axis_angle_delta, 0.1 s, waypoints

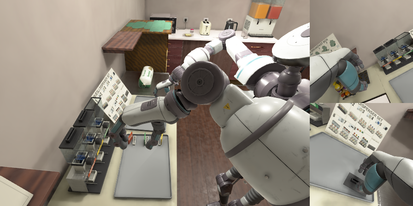R 469 -591 81, 1 0 -100, 91 -41 1, 36, tips 21 30 153, 33 86 155, 9 86 154. L 715 187 492, 16 -3 -99, -97 20 -16, 50, tips 21 -23 153, 34 -93 154, 9 -93 154. Base. Camera 727 517 867, -15 -79 -59, -98 18 1

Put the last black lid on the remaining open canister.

right position: -0.7 -0.9 -1.7; rotation: -0.09 0.30 -0.95 0.3; gripper: 3.7; thumb: 0.0 -0.1 0.0; middle: 0.0 0.1 -0.1
left position: 0.1 -0.1 -0.1; rotation: 0.70 -0.68 -0.20 0.2; thumb: 0.0 0.0 0.0
base: 0.0 0.0 0.0
